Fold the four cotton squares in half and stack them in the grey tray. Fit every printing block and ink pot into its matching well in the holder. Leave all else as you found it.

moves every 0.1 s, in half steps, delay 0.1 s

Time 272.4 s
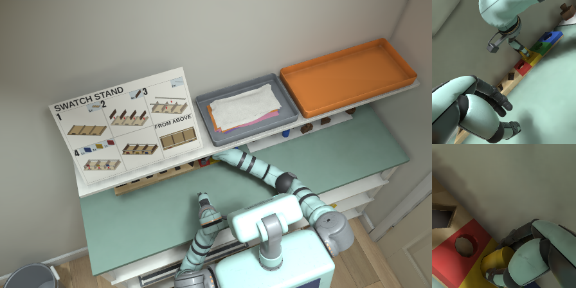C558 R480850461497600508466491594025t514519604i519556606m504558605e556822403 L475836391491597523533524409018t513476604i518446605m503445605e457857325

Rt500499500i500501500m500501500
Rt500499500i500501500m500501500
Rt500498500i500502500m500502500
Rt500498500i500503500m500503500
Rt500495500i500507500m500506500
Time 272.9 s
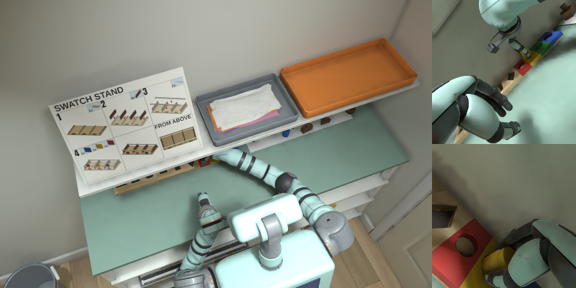C558 R479851461497600508466491594029t513517604i519558606m504559605e556822403 L475836391491597523533524409018t513476604i518446605m503445605e457857325

Rt500494500i500509500m500506501
Rt500496500i499507500
hold
Rm500501500
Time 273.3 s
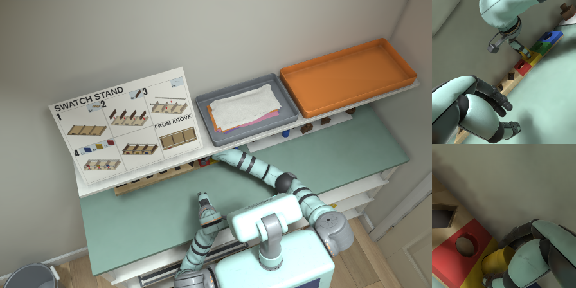C558 R479851461497600508466491594041t513512604i518566606m504566605e556822403 L475836391491597523533524409018t513476604i518446605m503445605e457857325

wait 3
R503492497
R503486497i500499500
R501478498
R501470498
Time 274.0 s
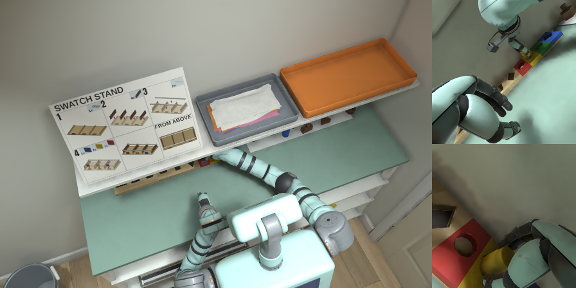C558 R480850461497600508466491594043t513511604i518567606m504566605e556822404 L475836391491597523533524409018t513476604i518446605m503445605e457857325

R503468497
R507470498
R513472499502502501500
R522476498
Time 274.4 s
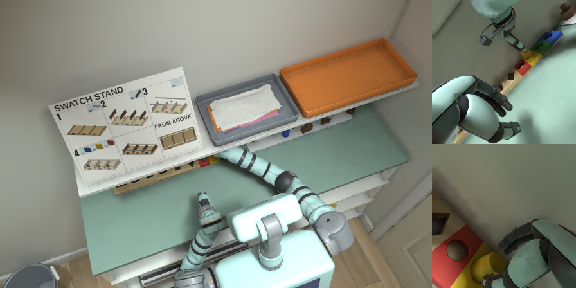C558 R480844461497600508466491594042t513511604i518566606m504566605e555821404 L475836391491597523533524409018t513476604i518446605m503445605e457857325

R542484503
R561488509e550510511
R573492511
R580494514
